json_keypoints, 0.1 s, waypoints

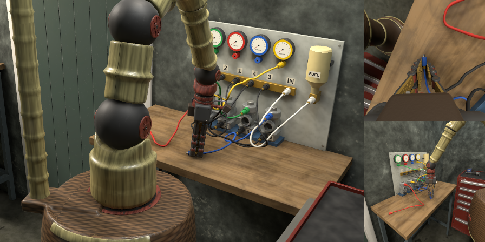R 515 -111 22, -3 7 -100, 99 16 -2, 13. Base. Camera -915 -298 746, 91 15 -39, 18 -98 3
{"arm": {"points": [518.8, -120.2, 141.5, 498.9, -114.0, 22.1, 531.4, -108.6, 21.6]}, "base": [0.0, 0.0, 0.000]}

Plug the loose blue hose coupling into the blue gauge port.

{"arm": {"points": [491.8, -114.7, 185.2, 479.7, -106.3, 65.7, 499.6, -104.7, 65.5]}, "base": [0.3, 0.7, 0.000]}
